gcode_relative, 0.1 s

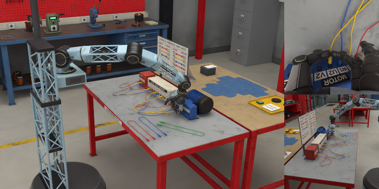R 820 -287 45, -4 34 -94, 0 94 34, 0, tips 0 -15 158, 30 95 176, 0 6 160, -30 96 176. Camera -655 -2411 1222, 45 81 -38, 87 -49 0

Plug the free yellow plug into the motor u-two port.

G91 G1 X1.3 Y0.5 Z0.1 A0.0 B0.0 C0.0 S0.5
